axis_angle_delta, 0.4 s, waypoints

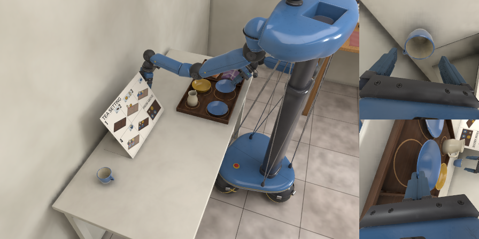R 286 3 75, 33 71 -62, 25 56 79, 4. L 689 433 99, 8 24 -97, -95 32 0, 94. Base. Camera -483 1374 1306, 47 -51 -72, -75 -66 -2

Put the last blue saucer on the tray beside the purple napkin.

right position: 0.0 0.0 -1.0; rotation: 0.95 -0.11 -0.29 0.1; gripper: 0.0
left position: 0.0 0.1 -1.2
base: 0.0 0.0 0.0
